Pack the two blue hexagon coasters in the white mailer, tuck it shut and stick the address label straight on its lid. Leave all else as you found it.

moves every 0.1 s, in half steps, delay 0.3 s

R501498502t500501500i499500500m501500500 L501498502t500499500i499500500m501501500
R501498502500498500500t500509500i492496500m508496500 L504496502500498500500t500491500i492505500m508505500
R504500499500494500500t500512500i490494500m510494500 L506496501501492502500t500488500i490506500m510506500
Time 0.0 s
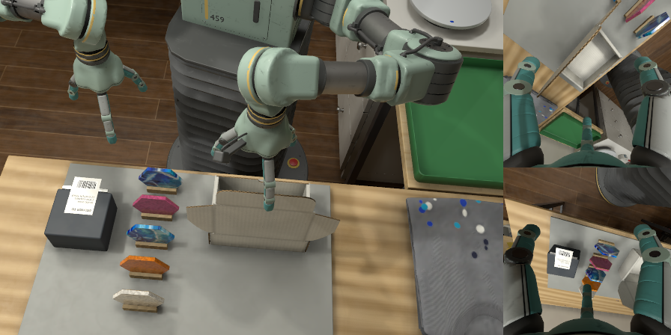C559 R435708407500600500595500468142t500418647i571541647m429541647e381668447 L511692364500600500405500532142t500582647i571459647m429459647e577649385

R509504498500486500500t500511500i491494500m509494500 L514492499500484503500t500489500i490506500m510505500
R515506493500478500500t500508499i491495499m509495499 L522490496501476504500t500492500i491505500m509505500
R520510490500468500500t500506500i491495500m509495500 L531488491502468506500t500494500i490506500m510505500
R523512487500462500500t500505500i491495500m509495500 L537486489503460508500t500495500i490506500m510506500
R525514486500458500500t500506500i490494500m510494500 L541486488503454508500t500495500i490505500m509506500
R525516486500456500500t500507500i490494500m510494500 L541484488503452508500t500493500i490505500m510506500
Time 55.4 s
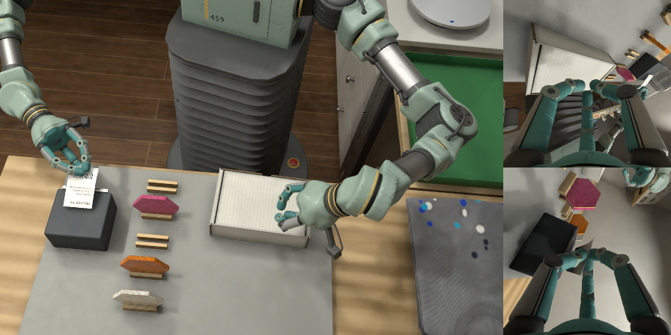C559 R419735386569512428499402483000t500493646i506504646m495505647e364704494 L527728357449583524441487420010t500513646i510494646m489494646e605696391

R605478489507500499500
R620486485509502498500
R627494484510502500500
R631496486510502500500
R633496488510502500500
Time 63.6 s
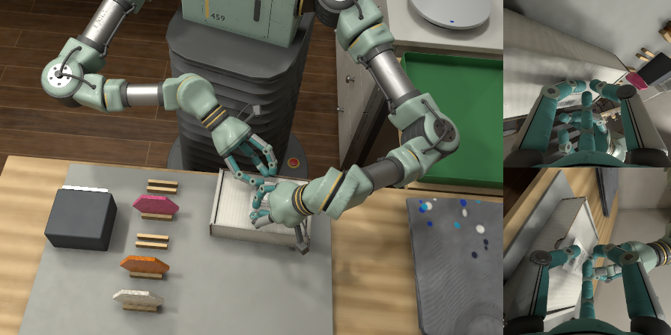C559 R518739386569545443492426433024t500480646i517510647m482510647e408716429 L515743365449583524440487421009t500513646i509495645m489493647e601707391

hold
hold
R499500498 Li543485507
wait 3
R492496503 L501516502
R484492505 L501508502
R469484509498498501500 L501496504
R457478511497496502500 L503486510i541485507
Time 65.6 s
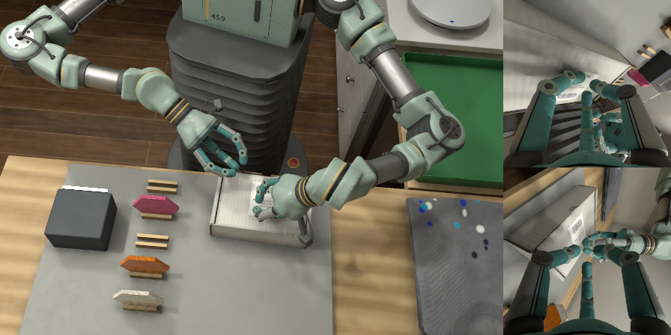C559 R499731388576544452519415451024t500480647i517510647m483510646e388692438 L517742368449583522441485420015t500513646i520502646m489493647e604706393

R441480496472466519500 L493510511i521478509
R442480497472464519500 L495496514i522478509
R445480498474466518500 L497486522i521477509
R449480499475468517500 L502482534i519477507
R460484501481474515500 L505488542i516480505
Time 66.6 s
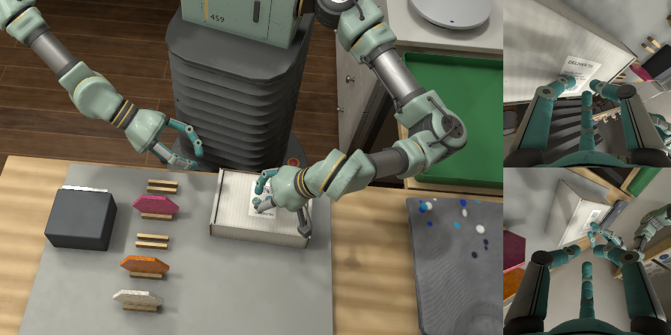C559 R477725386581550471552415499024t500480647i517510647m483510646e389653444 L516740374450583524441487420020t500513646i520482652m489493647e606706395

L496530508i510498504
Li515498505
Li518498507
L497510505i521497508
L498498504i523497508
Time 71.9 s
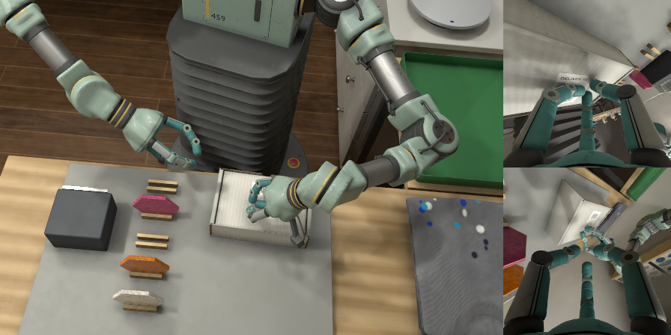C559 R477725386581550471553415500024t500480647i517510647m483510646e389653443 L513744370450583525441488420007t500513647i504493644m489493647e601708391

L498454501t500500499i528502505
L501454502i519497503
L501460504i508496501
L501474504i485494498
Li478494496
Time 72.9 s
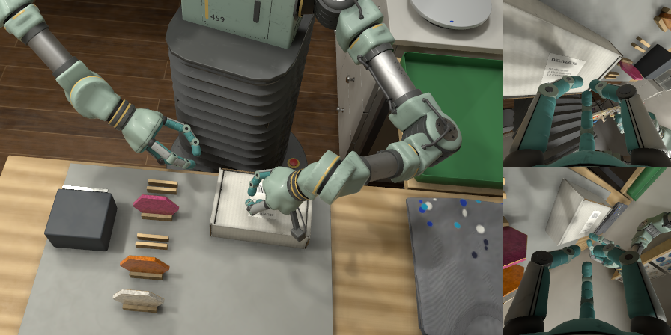C559 R477725386582550471553415500024t500480647i517510647m483510646e389653444 L512735369450583525441488420012t500513646i514494647m489493647e600704390

Rt500487500i512507500m489506500 L521486501t500517500i514491500m485492500
Rm490506500 L543476499t500518500i516491500m484491500
L563466499
L583458499
L596450499
L603448498i501499500m499499500
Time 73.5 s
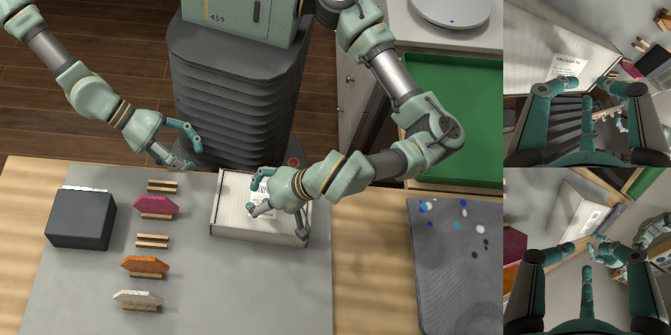C559 R477725386582550471553415500047t500468647i527516647m473516646e389653444 L516733369450583525441488420042t500530646i525486647m475486647e605701392

L604446497
L597450498
L584456500
L564466501
L544476501
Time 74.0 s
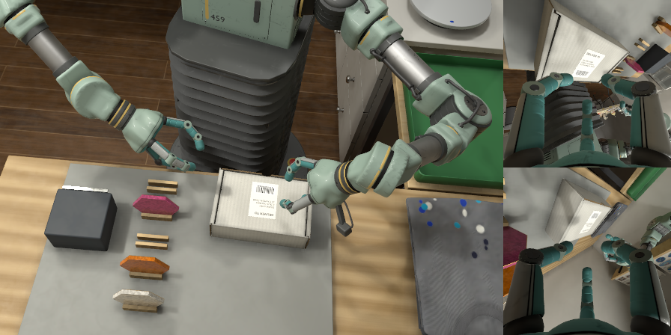C559 R477725386582550471553415500050t500467647i529517647m471517647e389653444 L537724368449583524441487420050t500533646i529484647m472484647e617693400

L524486501
hold
hold
L497496502
hold
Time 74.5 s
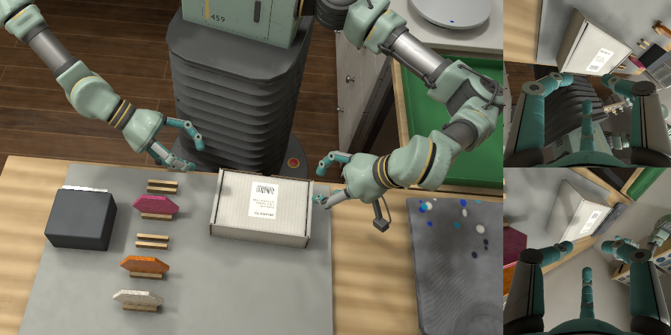C559 R477725386581550471553415500050t500467647i529517647m471517647e389653444 L548718367449583525441488420050t500533646i529483647m472483647e622690404

hold
hold
hold
R498496504
R499496506
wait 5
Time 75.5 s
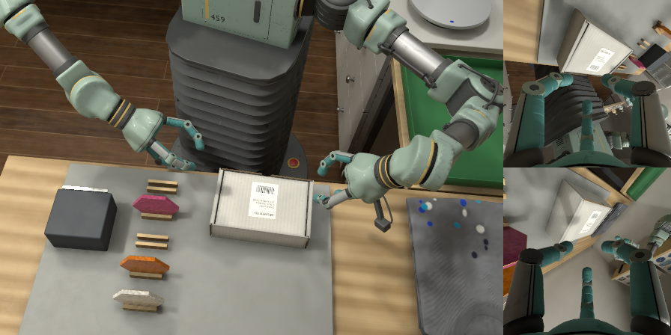C559 R477725386581550471553415500050t500467647i529517647m471517647e389653444 L548718367450583525441488420050t500533646i529483647m472483647e622690404

hold
hold
hold
hold
hold
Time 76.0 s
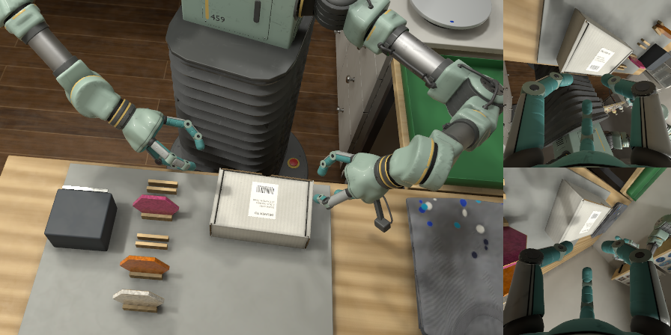C559 R477725386581550471553415500050t500467647i529517647m471517647e389653444 L548718367450583525441488420050t500533646i529483647m472483647e622690404

hold
hold
hold
hold
hold
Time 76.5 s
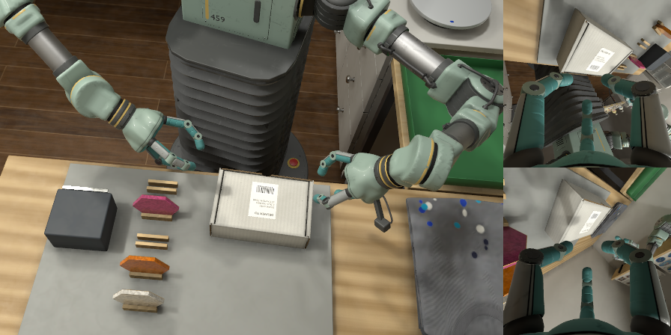C559 R477725386581550471553415500050t500467647i529517647m471517647e389653444 L548718367450583525441488420050t500533646i529483647m472483647e622690404

done
